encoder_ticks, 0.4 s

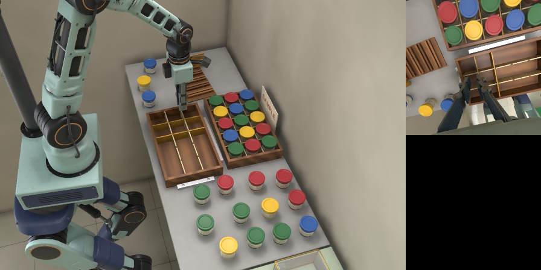R joints -24 18 8 121 -4 42 28, 370 205 104, 0 -1 -100, 12 -99 1, 18. Torso joints 315. Base. Camera 255 -836 1130, 12 65 -75, 98 -18 0
1777,2247,2143,3427,2000,2521,2365,18,315,0,0,2048

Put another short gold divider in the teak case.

1688,2348,2160,3269,1983,2582,2454,18,315,0,0,2048
